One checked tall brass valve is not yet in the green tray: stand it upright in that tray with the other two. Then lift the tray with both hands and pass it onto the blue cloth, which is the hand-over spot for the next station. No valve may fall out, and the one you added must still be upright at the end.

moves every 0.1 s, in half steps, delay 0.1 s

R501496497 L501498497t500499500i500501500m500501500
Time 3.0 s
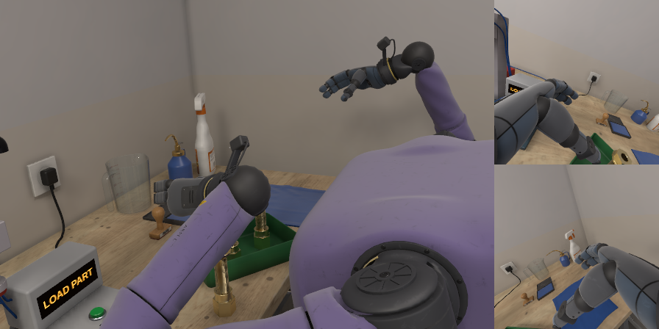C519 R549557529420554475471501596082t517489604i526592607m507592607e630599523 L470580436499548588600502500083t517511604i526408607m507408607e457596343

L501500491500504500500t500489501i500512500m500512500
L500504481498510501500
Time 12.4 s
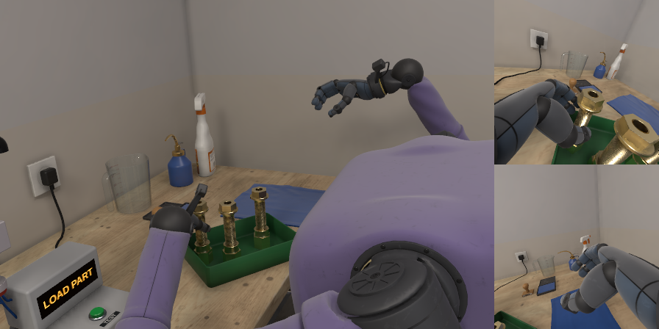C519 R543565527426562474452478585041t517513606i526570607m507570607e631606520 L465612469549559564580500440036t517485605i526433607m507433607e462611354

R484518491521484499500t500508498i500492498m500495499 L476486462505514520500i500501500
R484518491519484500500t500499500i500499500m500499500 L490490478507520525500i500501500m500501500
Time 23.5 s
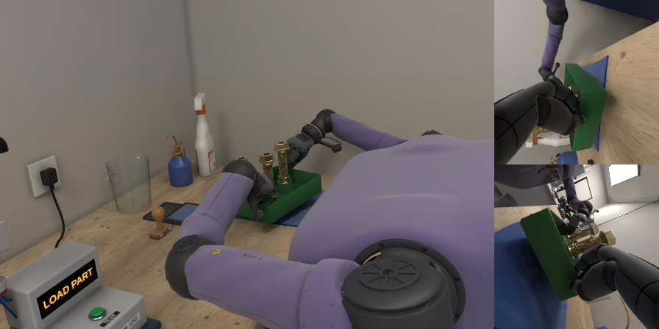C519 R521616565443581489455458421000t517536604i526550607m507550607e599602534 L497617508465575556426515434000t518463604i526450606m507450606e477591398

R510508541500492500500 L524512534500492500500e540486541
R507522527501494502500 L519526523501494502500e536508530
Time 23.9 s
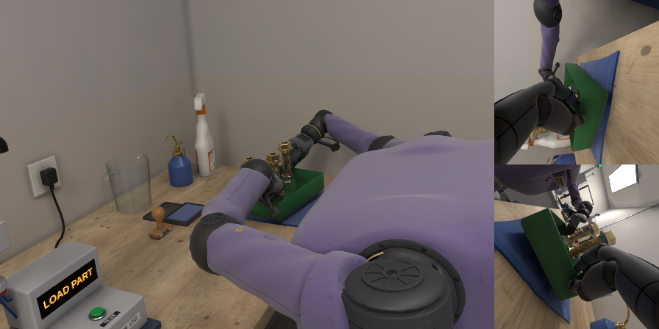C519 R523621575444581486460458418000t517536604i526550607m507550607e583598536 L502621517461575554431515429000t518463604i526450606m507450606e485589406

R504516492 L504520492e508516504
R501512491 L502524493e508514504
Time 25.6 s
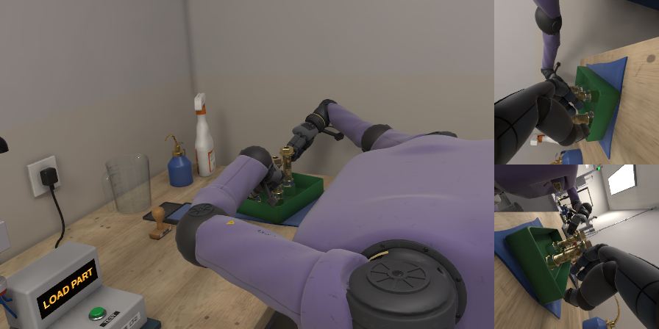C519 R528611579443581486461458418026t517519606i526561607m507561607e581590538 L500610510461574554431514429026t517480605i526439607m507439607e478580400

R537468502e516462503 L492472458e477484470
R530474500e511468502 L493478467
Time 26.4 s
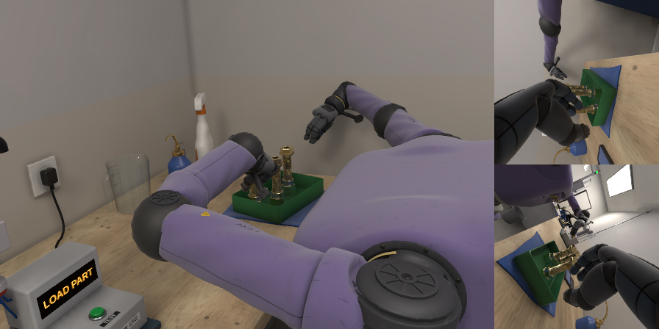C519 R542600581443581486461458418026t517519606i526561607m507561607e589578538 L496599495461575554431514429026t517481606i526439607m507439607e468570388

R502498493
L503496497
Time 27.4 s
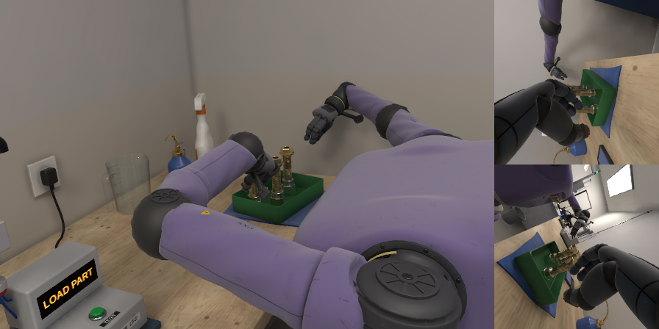C519 R542600581443581486461458418026t517519606i526561607m507561607e590579538 L497599495461575554431514429026t517481606i526439607m507439607e468570388

hold
hold
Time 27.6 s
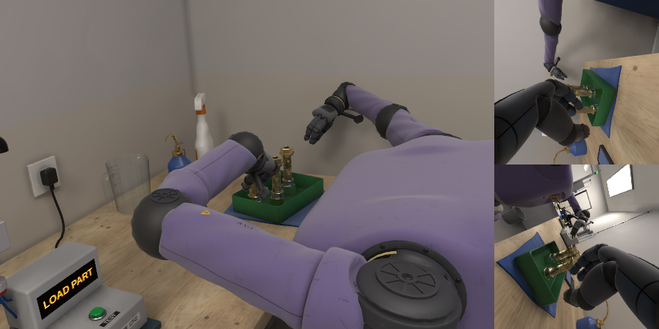C519 R542600581443581486461458418026t517519606i526561607m507561607e590579538 L497599495461575554431514429026t517481606i526439607m507439607e468570388

hold
hold
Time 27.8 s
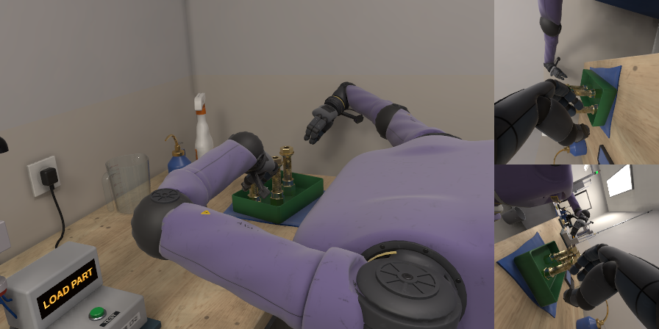C519 R542600581443581486461458418026t517519606i526561607m507561607e590579538 L497599495461575554431514429026t517481606i526439607m507439607e468570388

hold
hold
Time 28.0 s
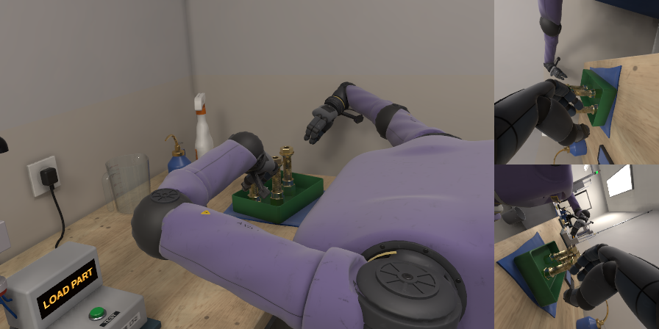C519 R542600581443581486461458418026t517519606i526561607m507561607e590579538 L497599495461575554431514429026t517481606i526439607m507439607e468570388

done
